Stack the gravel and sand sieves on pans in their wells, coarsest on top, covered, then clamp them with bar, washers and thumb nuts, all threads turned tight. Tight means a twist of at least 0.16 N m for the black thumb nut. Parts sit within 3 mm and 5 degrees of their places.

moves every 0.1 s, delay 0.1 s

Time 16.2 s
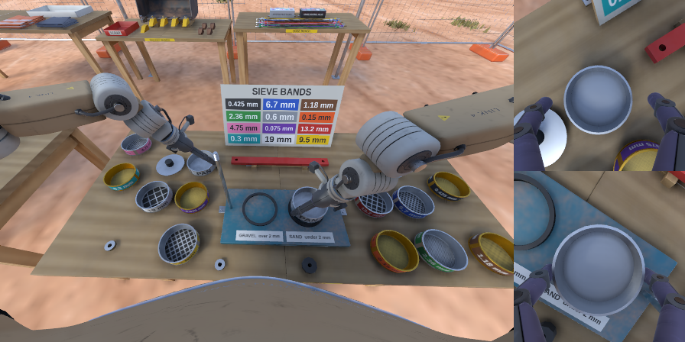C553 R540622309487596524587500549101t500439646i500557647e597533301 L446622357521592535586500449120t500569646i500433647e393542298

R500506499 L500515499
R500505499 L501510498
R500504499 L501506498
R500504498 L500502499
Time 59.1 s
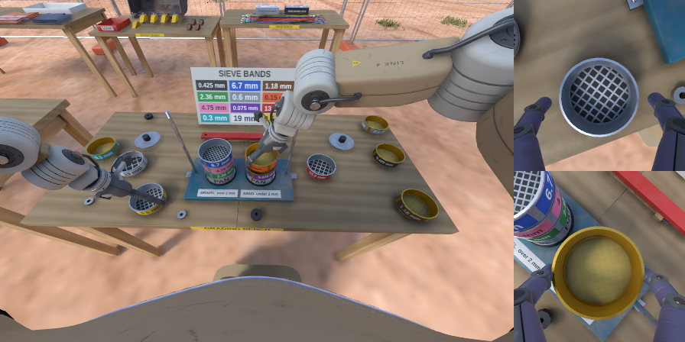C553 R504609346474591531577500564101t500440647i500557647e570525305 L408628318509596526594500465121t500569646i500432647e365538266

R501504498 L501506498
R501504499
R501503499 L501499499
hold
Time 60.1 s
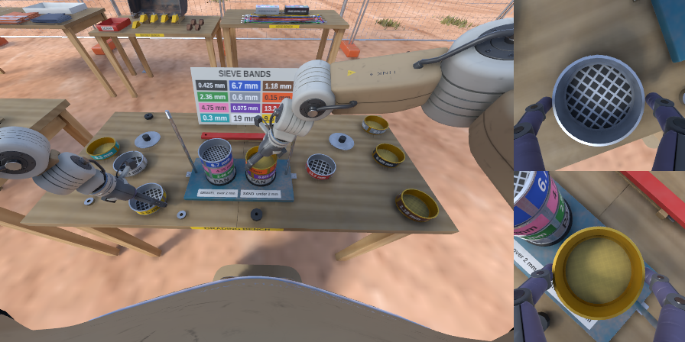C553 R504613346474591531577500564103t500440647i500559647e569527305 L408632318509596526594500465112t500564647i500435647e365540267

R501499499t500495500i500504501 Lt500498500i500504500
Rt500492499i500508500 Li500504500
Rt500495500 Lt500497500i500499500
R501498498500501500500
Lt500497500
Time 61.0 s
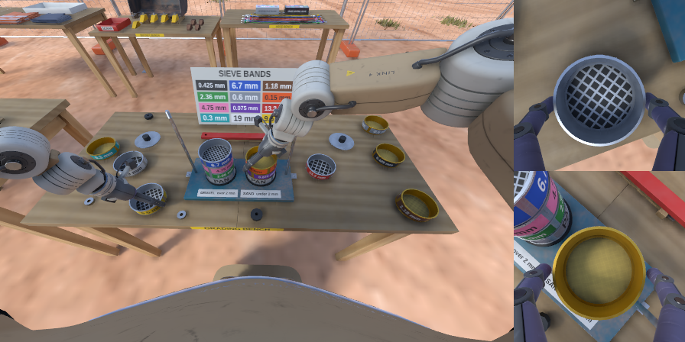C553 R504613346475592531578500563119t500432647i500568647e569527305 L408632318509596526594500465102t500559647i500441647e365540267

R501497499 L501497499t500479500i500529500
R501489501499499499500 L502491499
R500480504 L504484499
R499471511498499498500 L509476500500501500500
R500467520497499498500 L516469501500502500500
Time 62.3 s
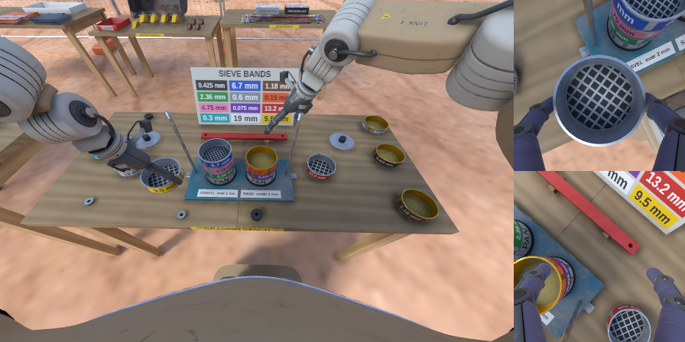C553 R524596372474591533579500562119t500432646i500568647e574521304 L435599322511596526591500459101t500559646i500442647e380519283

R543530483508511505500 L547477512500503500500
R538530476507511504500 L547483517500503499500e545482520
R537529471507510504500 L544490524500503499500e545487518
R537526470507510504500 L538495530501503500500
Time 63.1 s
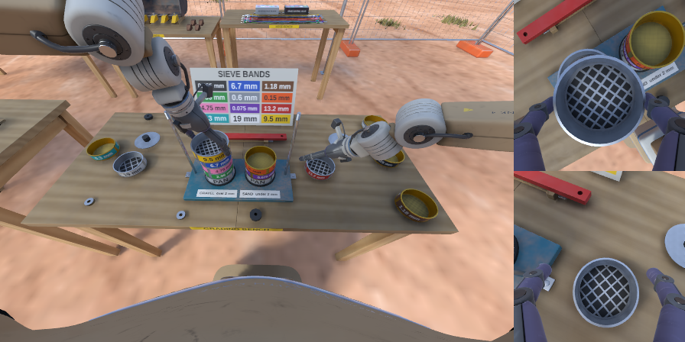C553 R557619356477578558593500536119t500432646i500568647e615537290 L466590341513596524587501451101t500559646i500442647e411509299

R507503492e505503496 L495503509
Re501502500
hold
hold
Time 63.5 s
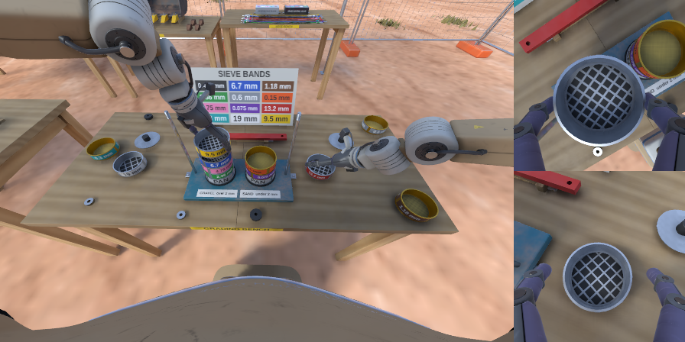C553 R561621353479577561594500533119t500432646i500568647e620538287 L466592347514596524586500449101t500559646i500442647e412511300

L499498499
hold
R498498500
R497498500
hold
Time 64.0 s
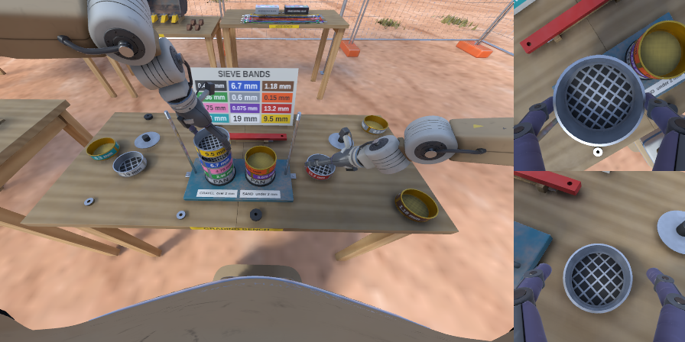C553 R561621353479577560594500533119t500432646i500568647e619538287 L466592347514596524586500449101t500559646i500442647e412511300

hold
hold
R500509499 L499503499
R500520499 L498508499
R500521499 L498509499
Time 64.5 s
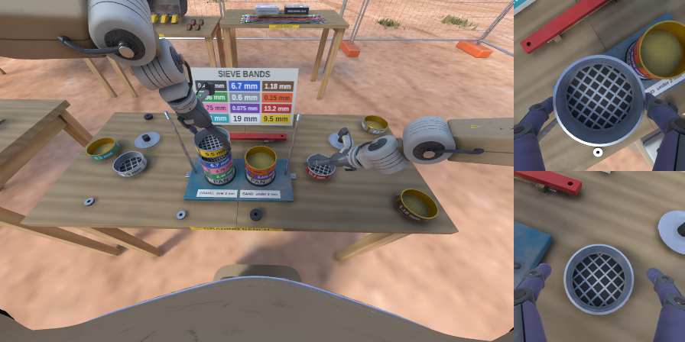C553 R561623353479577560594500533119t500432646i500568647e619539288 L465593347514596525586500449101t500559646i500442647e412511300

R499516499 L499507499
R499511498 L499506498
R499507498 L499505498
hold
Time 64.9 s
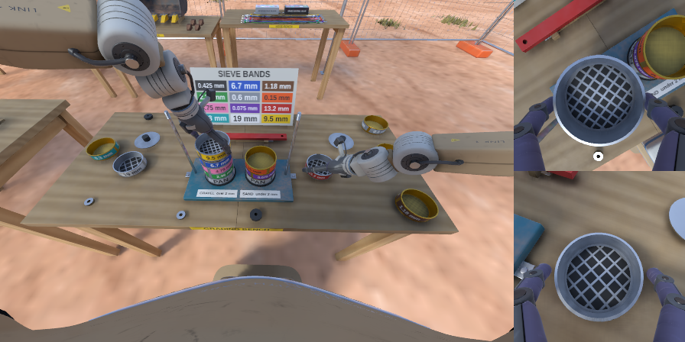C553 R561631353479577560594500533119t500432646i500568647e618544288 L465597347514596525586500449101t500559646i500442647e412513301

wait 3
L499499499
L498499499
L497499498
hold
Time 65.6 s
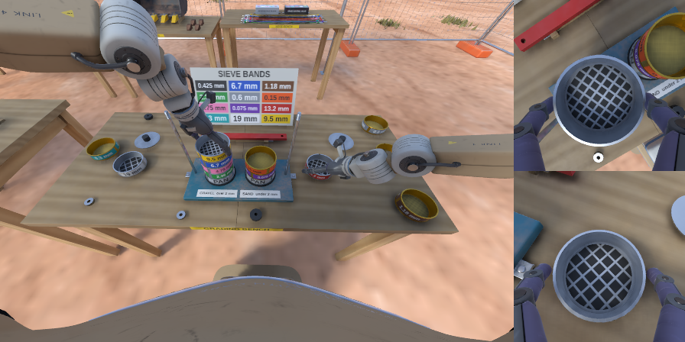C553 R561632353479577560594500533119t500432646i500568647e618545289 L465598347514596524586500449101t500559646i500442647e411514301

hold
L499499499
Rt500504500i500496500 Lt500484501i500524501
Lt500494501i500509501
Rt500504500 Lt500501500i500499500
Rt500502499i500497499 Lt500503500i500497500
Rt500502499i500496499 Lt500504500i500495500
Rt500502500i500496500 Lt500508500i500491500
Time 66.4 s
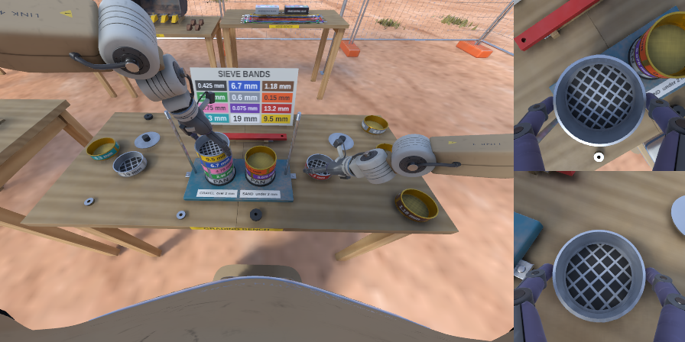C553 R561632353479577560594500533110t500437646i500563647e618545289 L465598347514596524586500449105t500561646i500440647e411514301

Rt500503500i500495500 Li500494500
Rt500504500i500499500
Rt500505501i500491501
Rt500512502i500479502
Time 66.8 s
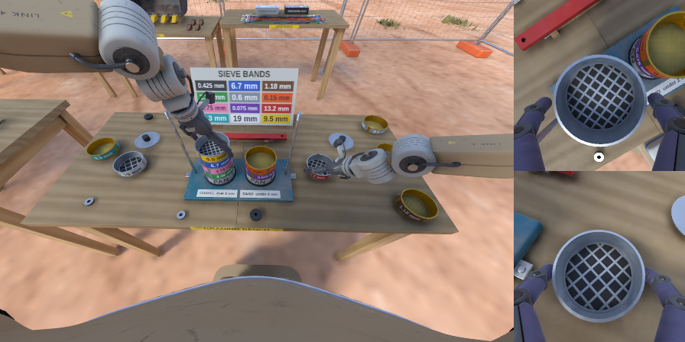C553 R561632353479577560594500533105t500439646i500561646e618545289 L465598347514596524586500449121t500569646i500432647e411514301

Rt500519502i500467501 Lt500499500
Ri500469500
Rt500521501i500469499
Ri500470499
L499498499
R499493498 L499491500
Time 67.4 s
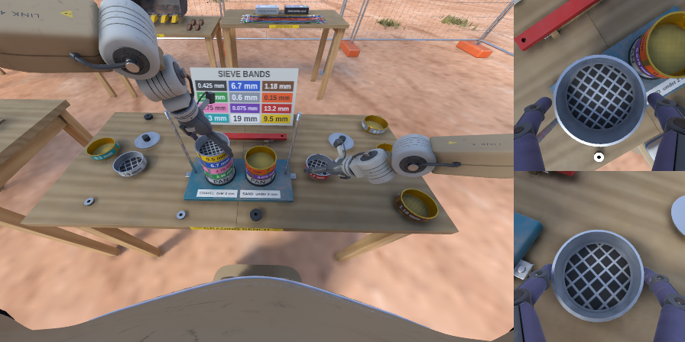C553 R561632353479577560594500533102t500439646i500557647e618545289 L465598347514596524586500449120t500568646i500432647e411514301

R497486496500498500500 L497482502499499500500
R493478491500496500500 L492474507499497501500
R489474484500494499500 L486469514499496501500
R482472476500491500500 L476471521499494500500
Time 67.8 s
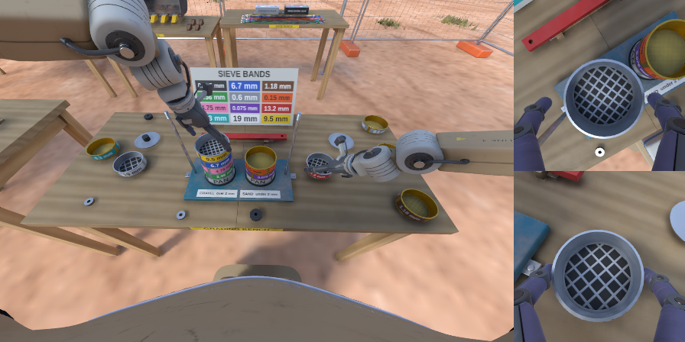C553 R559627352477577560593500536102t500439646i500557647e619542288 L463592348513596524587500451120t500568646i500432647e412511299

R474471469500489500500 L465476527500493500500
R470472466500489500500 L457484527501492500500
R468474467500488500500 L452490523502491500500
R465474468500488500500 L448496515502491500500
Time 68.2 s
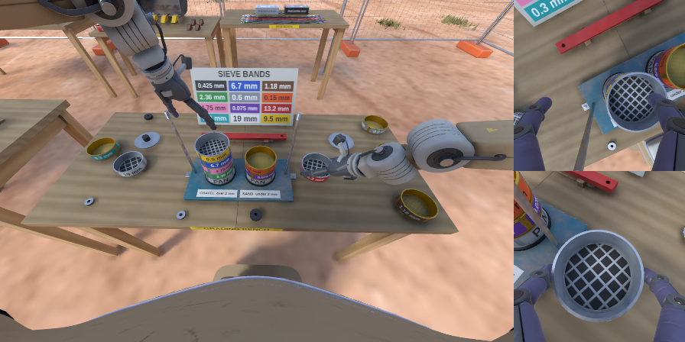C553 R550616340469577556587500549102t500439646i500557647e620536286 L450582359511596524592500460120t500568646i500432647e410507298

R464474471500488500500 L447499508502492500500
R462474474499488500500e477478515 L446502502502493500500
R459474476499488500500 L446504497502493500500
R457475480500488500500 L447506494502492500500
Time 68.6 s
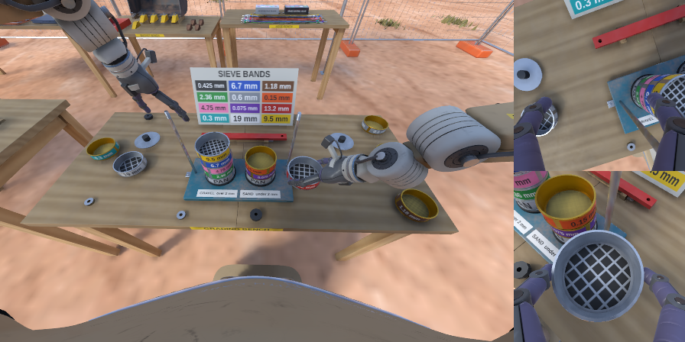C553 R535606327459577550577500564102t500439646i500557647e614527291 L427582364508596528596500471120t500568646i500432647e400509294

R455476483500488500500 L446508492501492500500
R455477487500489500500 L448509491501492500500
R453478489500489500500 L448511491502492500500
R453479490500490500500e462487510 L450513490502491500500
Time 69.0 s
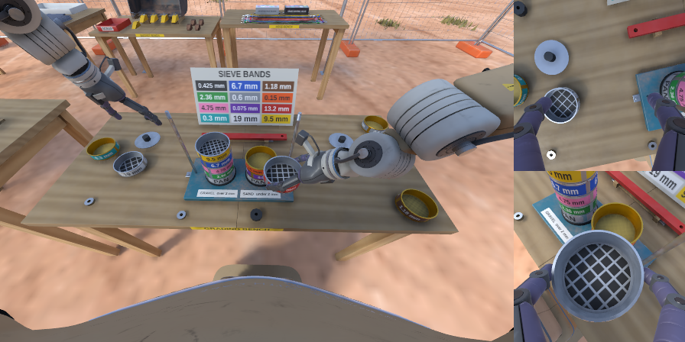C553 R516597320452577542565499576102t500439646i500557647e599518297 L404586361505595530598500482120t500568646i500432647e387512287

R452479491500490501500e462488507 L450516490502490500500
R453480493500490501500 L452518490502490500500
R453481493500490501500 L453520489502489501500
R452483493500490500500 L454521488502489501500
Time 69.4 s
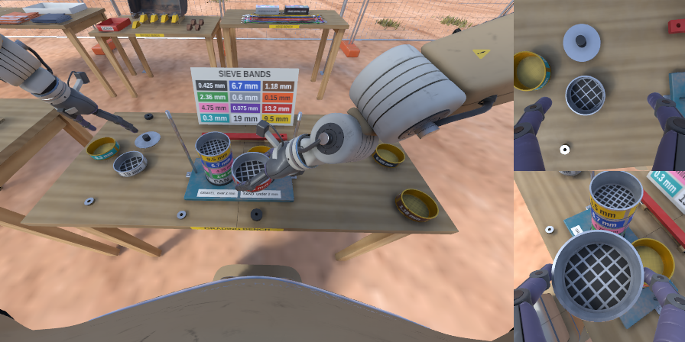C553 R496589317446577534553499585102t500439646i500557647e583511300 L383593358502594533600499496120t500568646i500432647e377518280

R452486493500490500500 L456523486502489501500e486516488
R456491493500491501500 L457525484502489501500e487516488
R464496494500493501500 L459526483503489501500e487518487
R473499495500495501500 L459527482503489501500
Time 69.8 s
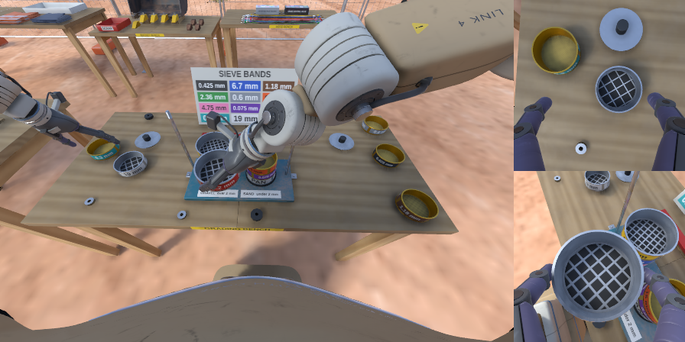C553 R476584314442578526541500591102t500439646i500557647e568510300 L364604352496593535599500512120t500568646i500432647e371524274

R482501496501496501500 L460527481503490501500
R491501498 L465524483503491501500
L472520486503492501500
L478514489502493501500
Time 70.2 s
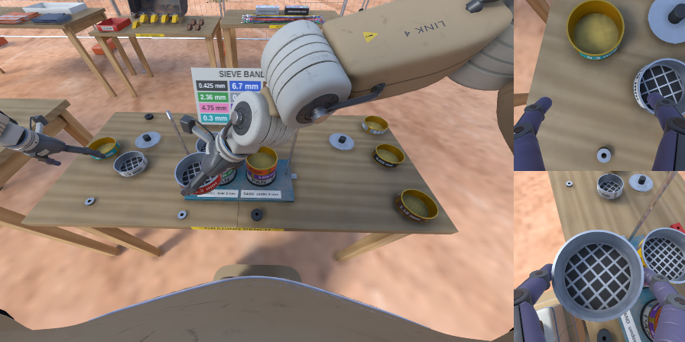C553 R467585313441577523535499594102t500439646i500557647e561512300 L347616345489592538596500527120t500568646i500432647e366532268

L484510492501495500500
L492504495
hold
R501498498
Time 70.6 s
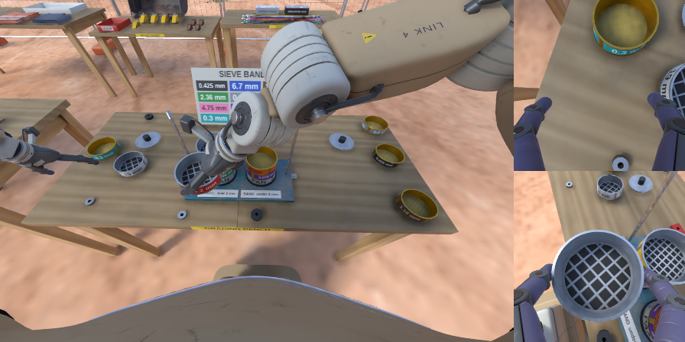C553 R466585313440577523535499594102t500439646i500557647e561512300 L339622342487591538594500534120t500568646i500432647e365535266

hold
hold
hold
R502498499 L502497499
R503498499 L504497499
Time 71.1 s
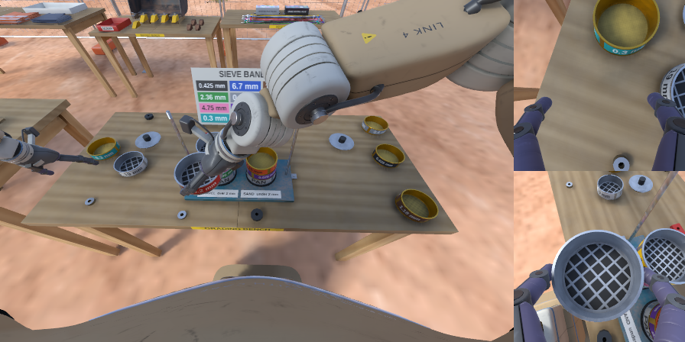C553 R466585312440577523535499594102t500439646i500557647e561512300 L339622342486591538594500534120t500568646i500432647e365535266

hold
L502497498
hold
hold
B501500500
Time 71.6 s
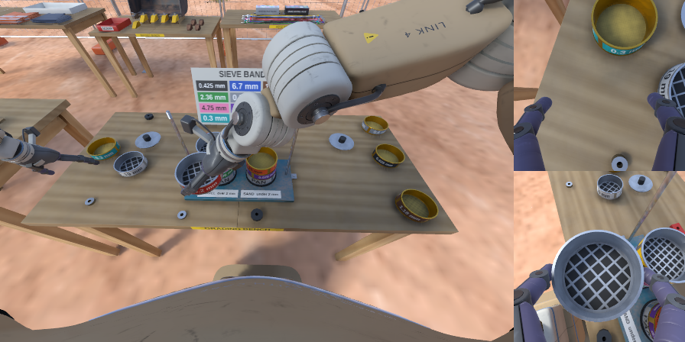C553 R467585313440577523535499594102t500439646i500557647e561512301 L339622342486591538594500534120t500568646i500432647e365535266

B506500500
B515499500
B524499500
B532499500
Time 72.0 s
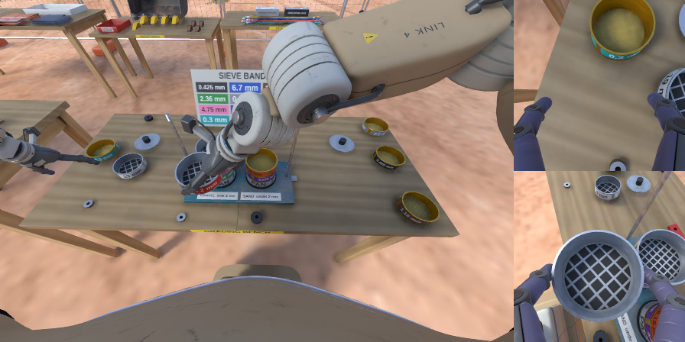C553 R467585313440577523535499594102t500439646i500557647e561512300 L339621343487591539594500533120t500568646i500432647e365535266

B538499500
B540499500
R501498497 B540499500
B538499499
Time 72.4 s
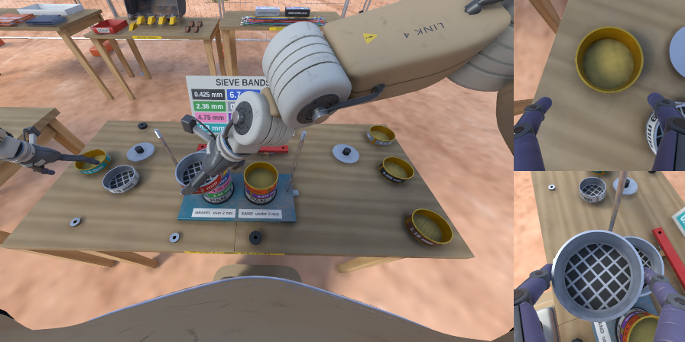C553 R467585313440577523535500593102t500439646i500557647e561512298 L339622342486591538594500533120t500568646i500432647e365535264

B534499499
B528499500
B519499500
hold
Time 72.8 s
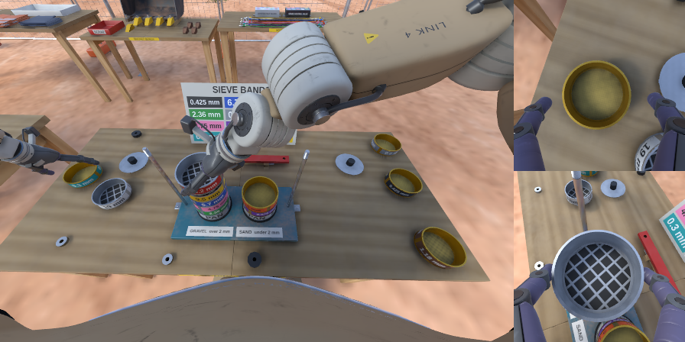C553 R467585312440577523535500594102t500439646i500557647e561512299 L339622342486591538594500534120t500568646i500432647e365535264

hold
hold
hold
hold
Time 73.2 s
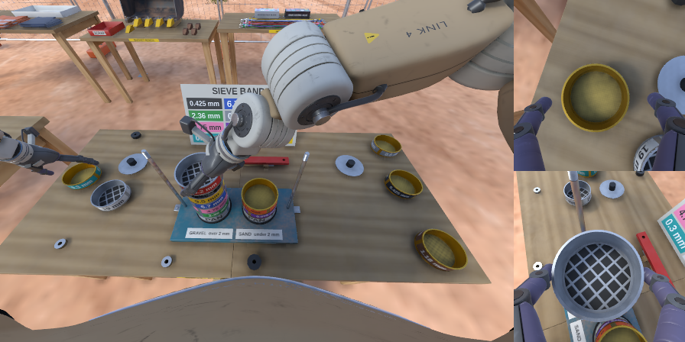C553 R467585312440577523535499594102t500439646i500557647e561512301 L339621342486591539594500534120t500568646i500432647e365535266

hold
hold
hold
R499501498 L497504497
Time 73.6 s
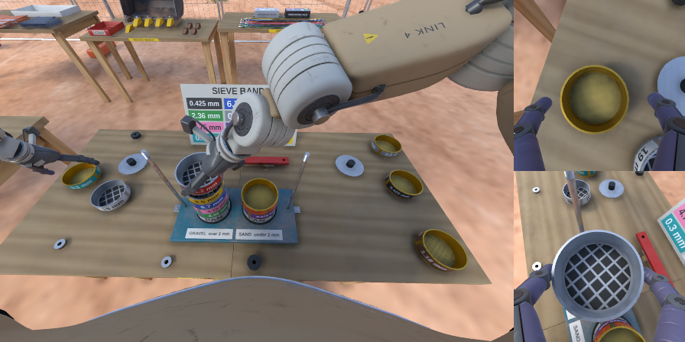C553 R467585312440577523535500594102t500439646i500557647e561512300 L339622342486591538594500533120t500568646i500432647e365535266

R498505499 L494510497
R499506499 L496510497
R500504499 L500506498
R502502498 L501502498
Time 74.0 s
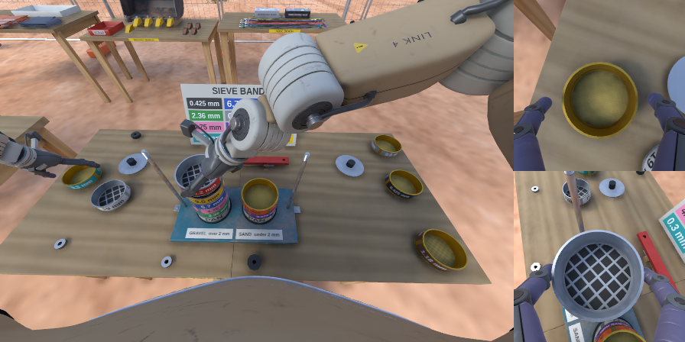C553 R466587312440577523535500593102t500439646i500557647e560513301 L337626342487591538594500533120t500568646i500432647e366537267

hold
hold
R501498499
L502498499
R501501499 L502504499
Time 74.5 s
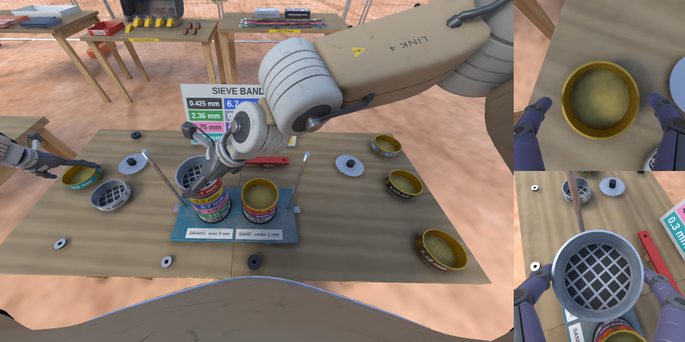C553 R466588312440577523535500594102t500439646i500557647e560514301 L337627342486591538594500534120t500568646i500432647e366537267

R501505500 L502511499
R501506500 L502511498
R501503499 L502507498
R501501498 L501502498
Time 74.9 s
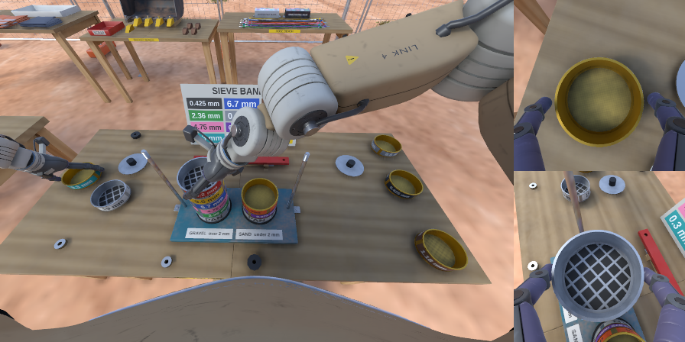C553 R466590313440577523535499594102t500439646i500557647e560516302 L338631342486591538594500533120t500568646i500432647e366539268

hold
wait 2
R501499499t500511501i500485501 Lt500495500i500504500
Rt500501500i500500501
Rt500498500i500502500 Li500504500
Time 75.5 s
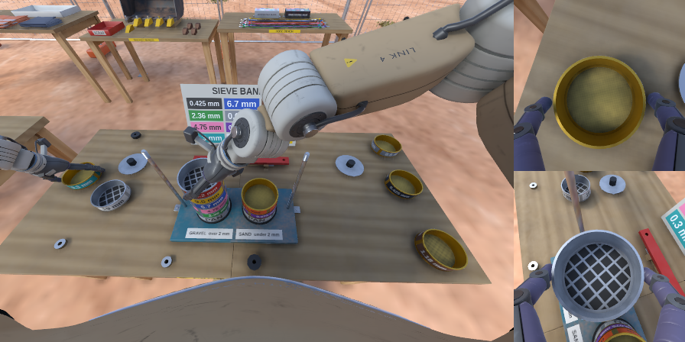C553 R466591313440577523535500594102t500439646i500558647e560516302 L337632342486591538594500533118t500567646i500433647e366540269

Rt500496500i500504500 Lt500498500i500504500
Rt500493500i500508500 Lt500498500i500504500
Rt500494500i500508500 Lt500498500i500504500
Rt500497500 Lt500497500i500504500
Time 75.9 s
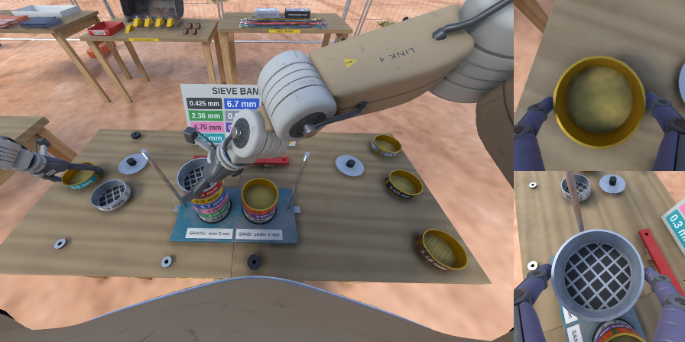C553 R466591313440577523535500594113t500434646i500563647e559516302 L337632342486591538594500533107t500562646i500439647e366540269

Ri500501500 Li500499500
Lt500499500i500504500
Lt500492501i500516501
Lt500484502i500527501
Lt500481501i500529500
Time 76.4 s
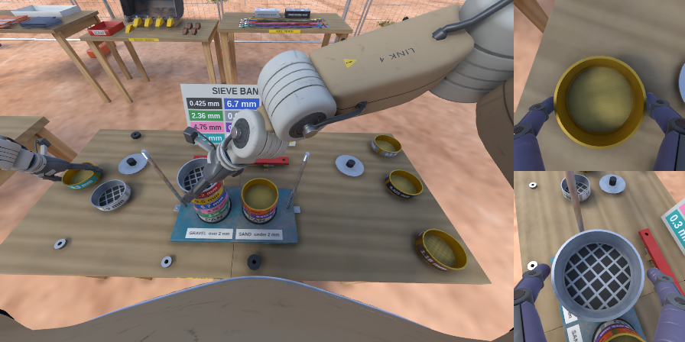C553 R466591313440577523535499594121t500431646i500568647e559516302 L337632342486591538594500533102t500560646i500442647e366540269

Lt500479501i500530500
R502497499 L502497498t500479500i500530499
R504490500500501499500 L504491499500501500500
R508482501500502499500 L507484500500502500500
R519477506499504498500 L516479502501504500500
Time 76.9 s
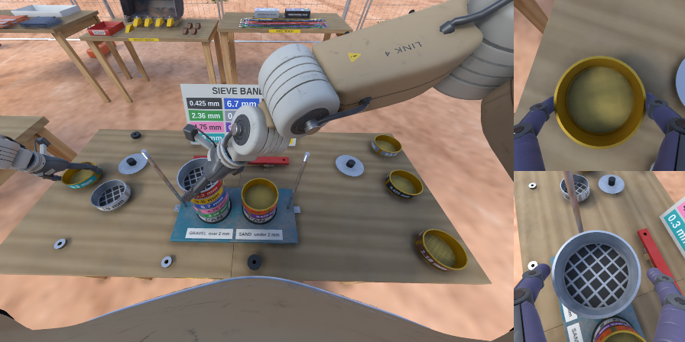C553 R467589313441577523536499593121t500431646i500568647e560515301 L338630342487591539595500532100t500559646i500443647e366539268

R531478510498506497500 L526477504500505500500
R542481516498508496500 L539475506500507500500
R549487518498509496500 L548477507500509500500
R552492519498509495500 L552480507500509500500
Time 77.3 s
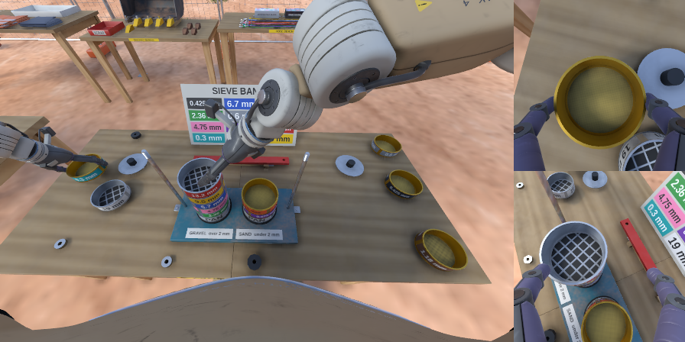C553 R481581319447580527545500589121t500431646i500568647e569508300 L351622345490591540597500524100t500559646i500443647e365535266

R552496519498509495500 L553483507500509500500
R552499518497509495500 L552485505500509500500
R553501518497509496500 L554485504500509499500
R553503516497509496500e530501492 L554485503500509499500
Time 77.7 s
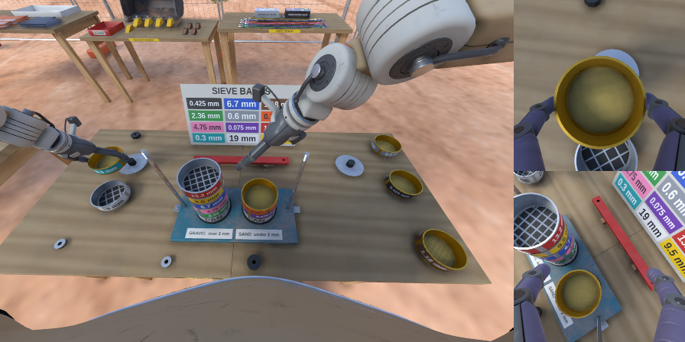C553 R503580327456584530556500583121t500431646i500568647e584506297 L373615348495591541599500511100t500559646i500443647e366532268

R553505514497510495500 L554486502499509500500
R553507513497511495500 L554486502499509500500
R553509512497511496500 L554487501500509499500
R553511510497511497500 L554488500500508499500
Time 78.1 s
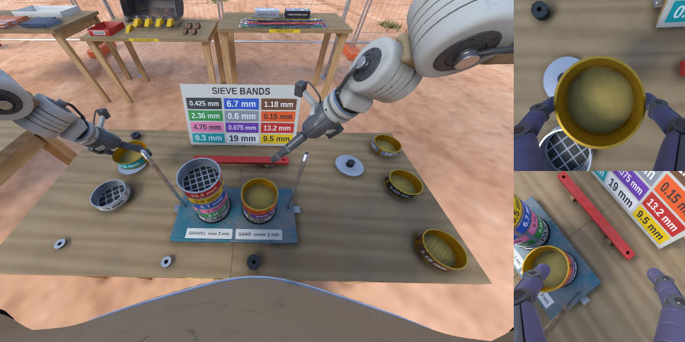C553 R525583334466588532568500573121t500431646i500568647e598506293 L396610350500591541600500498100t500559646i500443647e370528274

R552512508497511497500 L554489499500508500500
R554514506497511496500 L555489499500509500500
R554515504497511496500 L555490499500509499500
R553517502497512497500 L554491498500508499500
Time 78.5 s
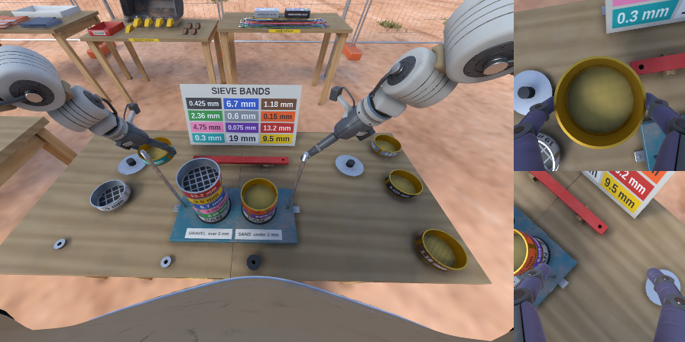C553 R548589338475591533579500562121t500431646i500568647e609511288 L418606350506591541599500486100t500559646i500443647e377525283

R553518500497512498500e522513487 L555491498500508500500e532492525
R552518498497512498500 L555491497500508500500e534493524
R551517498497512498500 L554492496500508500500e535495522
R551518497497512498500 L553493494500509499500e535495519
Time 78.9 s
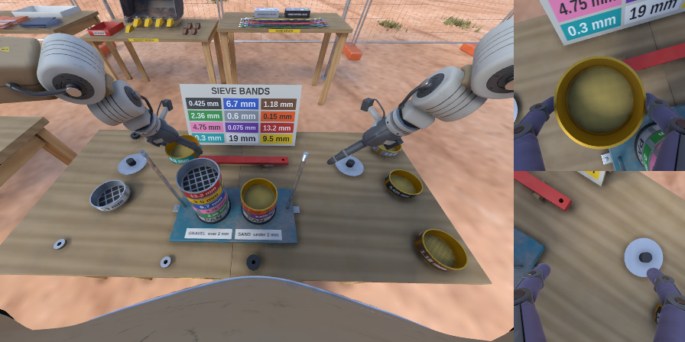C553 R570597339483593532588500547121t500431646i500568647e620516282 L442603349510591540597500474100t500559646i500443647e390521293

R551519496498512498500 L553492492500509499500e536496517
R551519495498512498500 L552492489500509500500
R552518495498512499500 L552493484500509500500
R551518495498512499500 L550492479500509499500
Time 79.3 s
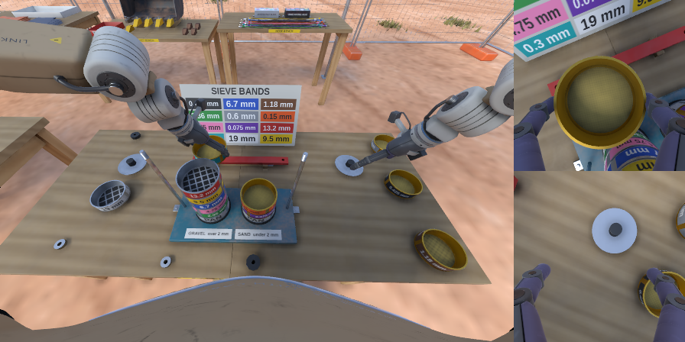C553 R592606338490595531595500531121t500431646i500568647e628522274 L465601346515591538592500462100t500559646i500443647e405518300

R551518495498512499500 L547492475500510499500
R551518495498513499500 L544492470500510499500
R548517495498512499500 L540493465500510500500
R543515495499511499500 L535496460500510500500
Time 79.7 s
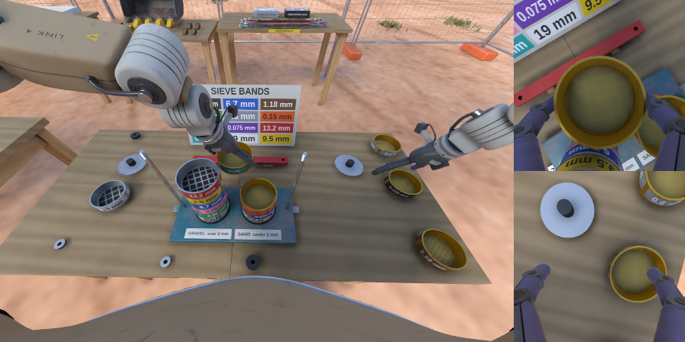C553 R615615336496596529599500513121t500431646i500568647e633528268 L485599335521591535586500449100t500559646i500443647e418516303

R537512495499509499500 L531498457500509499500
R527508496499507499500 L525499460500508499500
R518505497500505499500 L518501465500507500500
R509502498 L512502472500505500500
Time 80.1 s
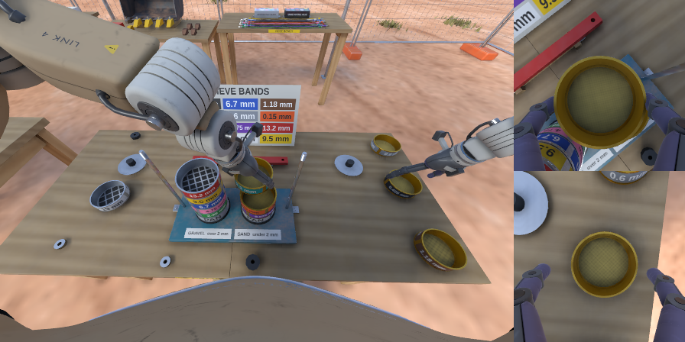C553 R629621335500596527600500501121t500431646i500568647e635531265 L498599319525591533579500439100t500559646i500443647e430514304

L507502479499504500500
L503500489
hold
L499498499
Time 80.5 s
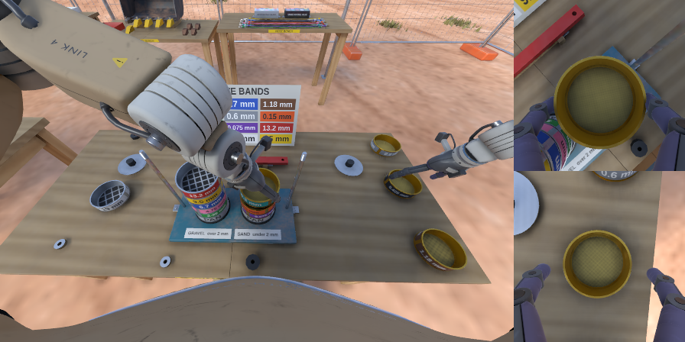C553 R631621335501596527600499500121t500431646i500568647e635532265 L501600312526591531576500435100t500559646i500443647e435514303

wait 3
R498497499 L498498499
R497497499 L496499499
hold
hold
